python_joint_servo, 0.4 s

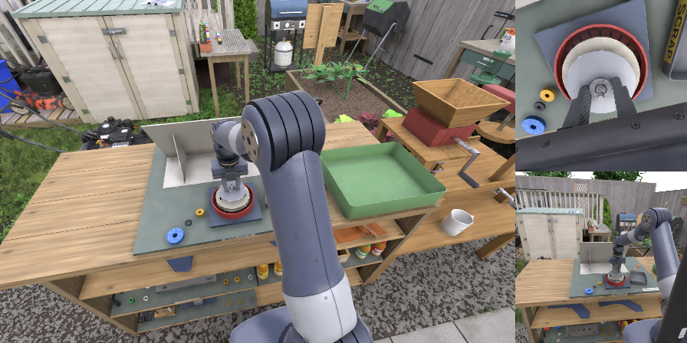R joints -13 41 77 0 63 13, 548 111 107, 0 0 -100, -1 -100 0, 31. Torso joints 531. Base. Camera 21 136 690, 70 -15 -70, -22 -98 0
arm.servo_j([-0.221, 0.710, 1.338, 0.002, 1.094, 0.229])
arm.gripper.move(0.031)
torso.move(0.531)
base.move(0.000, 0.000, 0.000)

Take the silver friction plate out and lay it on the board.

arm.servo_j([-0.221, 0.701, 1.332, 0.001, 1.109, 0.229])
arm.gripper.move(0.000)
